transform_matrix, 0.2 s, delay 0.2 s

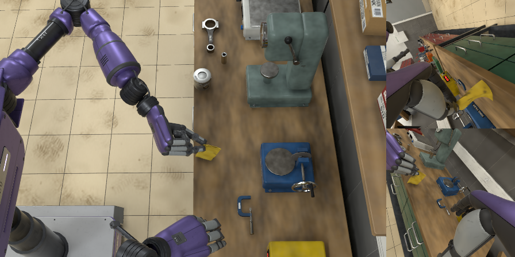R 763 -169 242, 0 0 -100, 82 58 0, 168, tips 26 -19 216, 37 183 218, 7 183 219, -22 184 213, -49 181 180. L 812 249 132, 94 -7 -34, 13 98 17, 0, tips 26 -66 219, 29 -92 220, 11 -79 110, -18 -75 98, -39 -74 89. Camera 849 -521 1728, -4 47 -88, 100 1 -4
right matrix: -0.575 0.818 0.005 0.763 0.818 0.575 -0.002 -0.169 -0.004 0.003 -1.000 0.242; gripper: 0.168; thumb: 0.026 -0.019 0.216; index: 0.037 0.183 0.218; middle: 0.007 0.183 0.219; ring: -0.022 0.184 0.213; little: -0.049 0.181 0.180
left matrix: -0.316 0.133 0.939 0.812 0.209 0.976 -0.068 0.249 -0.925 0.175 -0.336 0.132; gripper: 0.000; thumb: 0.026 -0.066 0.219; index: 0.029 -0.092 0.220; middle: 0.011 -0.079 0.110; ring: -0.018 -0.075 0.098; little: -0.039 -0.074 0.089

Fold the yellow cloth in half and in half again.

right thumb: 0.026 -0.018 0.216; index: 0.037 0.182 0.218
left matrix: -0.279 0.113 0.954 0.816 0.171 0.983 -0.066 0.253 -0.945 0.145 -0.293 0.144; thumb: 0.027 -0.080 0.215; index: 0.031 -0.081 0.216; little: -0.038 -0.074 0.090
